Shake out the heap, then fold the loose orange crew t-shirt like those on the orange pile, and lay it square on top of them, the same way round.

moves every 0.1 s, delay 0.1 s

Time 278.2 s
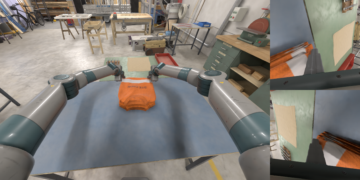C543 R533647450480575563500565424000e584571334 L474647451521575563500435576000e420576335 E500543

hold
R500499498
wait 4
L500499497
R500499497 L500498496
hold
hold
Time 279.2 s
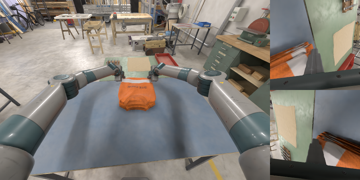C543 R533647450480575563500565424000e584571334 L474647450521575563500435576000e420576335 E500543

hold
hold
R500490497 L500491498
R500482497 L500483498e501490502
R500476498 L500477498
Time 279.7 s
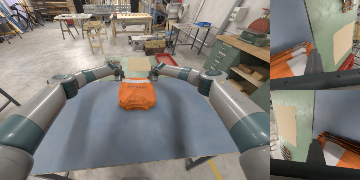C543 R533645450480575563500564424000e585569334 L474645450521575563500435576000e419574335 E500543

R500475498 L500475498
R499475498 L500476497
R500476498 L500475498
R500476498 L500476498
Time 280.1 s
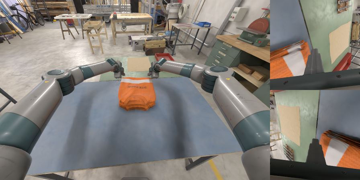C543 R533637450480575563500565424000e587564334 L474637450521575563500435576000e417569335 E500543

R501476496500500500510e502486500 L499475496500500500510
R506472487499500500508 L494472487499500500508
R511467477498500500500 L490467477498500500510
R515464469497500500503 L486465470497500500500
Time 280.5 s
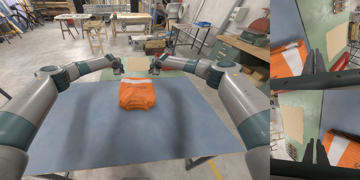C543 R535628446480575563500564423010e593557333 L473628447521575562500436577006e410563334 E500543

R516465466497500500517 L485464467497500500521e468476491
R517471465 L483472466e466480488
R519480465498500500515 L482480465498500500536
R519487464e533490483 L481487464
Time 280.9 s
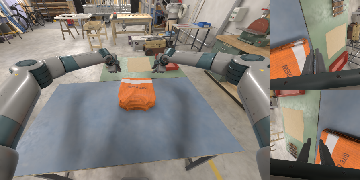C543 R541617435480577561499562422042e607549328 L467617436521577561500438578011e397555330 E500543

R520487464498499501514e532487482 L482487464498501500540
R520488463e531488481 L482487463498501500515
R520487463498500500515e530490480 L482487463498500500520
R520487463 L481487463
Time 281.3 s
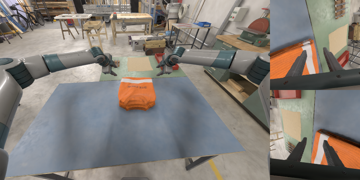C543 R548612422480578560499561421071e619544320 L460612423521578559500439579071e384551324 E500543

R519487464498500500514 L481487464498500500514
R520488464 L481488464
R519487464498499500514 L482488464498500500515
R520487464 L482488464
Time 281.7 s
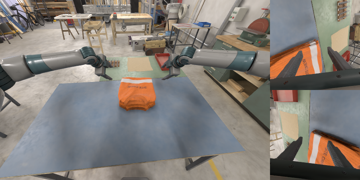C543 R555608410480578559499560420099e630542312 L453608410521578558500440580100e374549317 E500543

R520488464499500500515 L482487464499500500514
R520488464499500500500 L481487464498501500500e475491477
R519487464498500500514 L481488464498501500514e478491478
R519487464e522494474 L481488464498500500500
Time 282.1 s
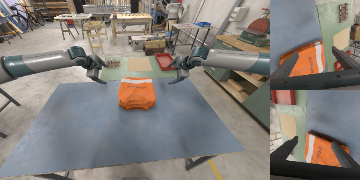C543 R562604397480579558500559419128e639540302 L447604398521579557500441581128e364546308 E500543

R518488466e520495475 L483488466
R513491477e513496483 L488491476
R506496488e505498493
hold
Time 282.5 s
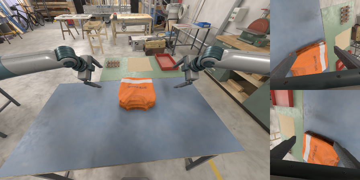C543 R567601389480579557500558419128e645539296 L442601390521580557500442581128e358545302 E500543

L500500500
hold
hold
hold
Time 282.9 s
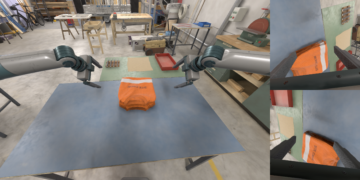C543 R567601389480580557500558418128e645539295 L442601389521580556500442582128e358544302 E500543

hold
hold
R500499499
hold
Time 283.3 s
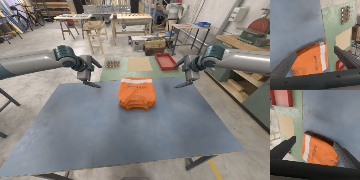C543 R567601389480580557500558418128e645539295 L442601389521580556500442582128e358544302 E500543

hold
hold
hold
hold
